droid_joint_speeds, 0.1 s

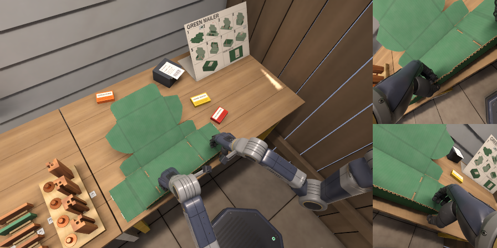R joints -53 12 29 101 -23 -78 35, 471 -60 45, 2 8 -100, 98 -21 0, 42, tips 15 18 124, 21 76 126, 4 75 125, -12 75 122, -28 78 109. L joints 40 24 -53 98 16 -87 10, 477 177 47, -20 3 -98, -97 13 21, 0, tips 15 -39 124, 21 -52 125, 4 -52 123, -13 -50 122, -28 -50 110. Torso joints 621. Base. Camera 330 335 896, 33 -39 -86, -67 -74 7

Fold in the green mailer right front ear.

[0.41, 0.43, 0.01, -0.48, 0.49, 0.41, -1.10, 0.56, 0.000, 0.000, 0.000, 0.000, 0.000, 0.000, 0.000, 0.000, 0.000, 0.000, 0.000, 0.000, 0.000, 0.000, 0.000, 0.00, 0.00, 0.00, 0.01, 0.00, 0.00, 0.00, 1.00, 0.000, 0.000, 0.000, 0.000, 0.000, 0.000, 0.000, 0.000, 0.000, 0.000, 0.000, 0.000, 0.000, 0.000, 0.000, 0.000, 0.000, 0.000, 0.00]
